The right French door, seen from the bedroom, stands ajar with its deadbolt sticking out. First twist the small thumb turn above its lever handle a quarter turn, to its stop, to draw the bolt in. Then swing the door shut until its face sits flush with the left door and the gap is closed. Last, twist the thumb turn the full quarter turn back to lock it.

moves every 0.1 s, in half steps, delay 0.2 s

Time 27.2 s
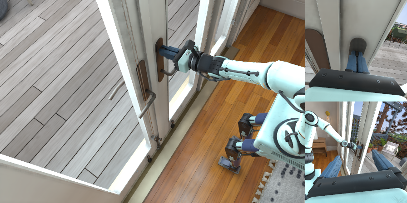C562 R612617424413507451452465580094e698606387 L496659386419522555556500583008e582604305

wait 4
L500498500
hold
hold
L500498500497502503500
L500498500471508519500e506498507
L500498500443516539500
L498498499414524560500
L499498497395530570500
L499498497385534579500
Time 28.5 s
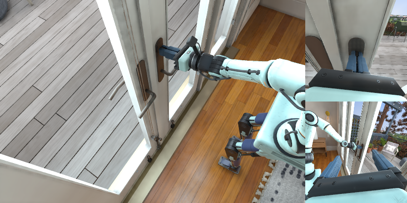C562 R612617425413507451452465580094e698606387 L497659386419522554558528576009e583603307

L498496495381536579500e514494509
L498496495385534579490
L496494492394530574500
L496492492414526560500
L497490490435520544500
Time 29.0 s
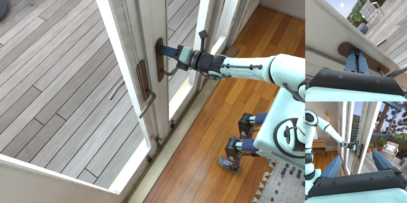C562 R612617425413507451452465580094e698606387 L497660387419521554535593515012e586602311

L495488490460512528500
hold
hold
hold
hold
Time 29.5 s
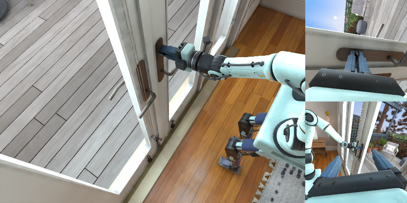C562 R612617425413507451452465580094e698606387 L497660387420522555518597487012e587602312

hold
L501498496500500500500
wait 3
L501500498500500500500
hold
hold
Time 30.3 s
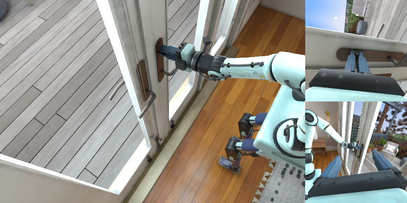C562 R612617424413507451452465580094e698606387 L497660387420522556518598488012e587602312

hold
L500500500500500500500
hold
hold
hold
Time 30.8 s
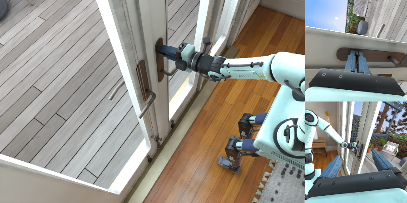C562 R612617424413507451452465580094e698606387 L497660387419520556516598489011e587602313

L500500500499500497510
L500500500499500497509
hold
hold
L501500498498500499521
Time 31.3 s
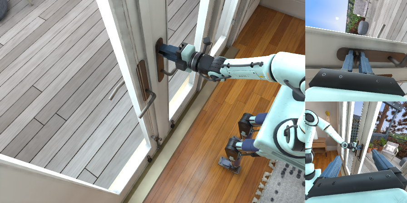C562 R612617424413507451452465580094e698606387 L497660387419520556517598489020e587602313

L511490487492500504500
L522480474490500503537
L537474463
L550478459497500501517
L558486458498502499500
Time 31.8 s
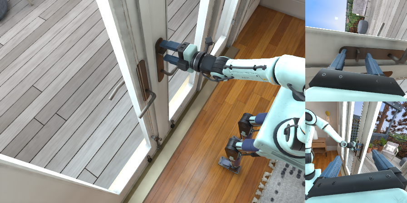C562 R612617424413507451452465580094e698606387 L500657384419521555515598485059e587602305

L563488457498502499518
L558486460
L549482465
L532484476
hold
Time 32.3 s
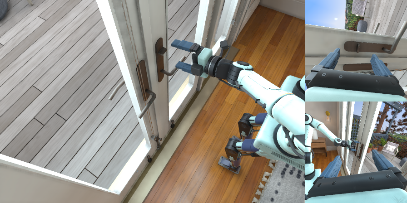C562 R612617424413507451452465580094e698606388 L511654376420522556515598485094e578611278

hold
hold
hold
hold
hold
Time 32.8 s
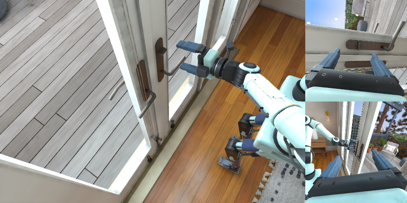C562 R612617424413507451452465580094e698606387 L513653374420521555515598484094e578612274

hold
hold
hold
hold
hold
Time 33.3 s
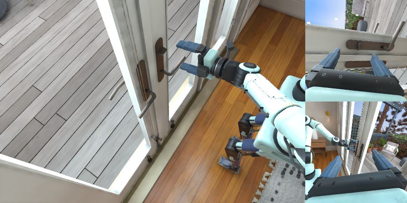C562 R612617424413507451452465580094e698606387 L513653374420521555515598484094e578612274

done
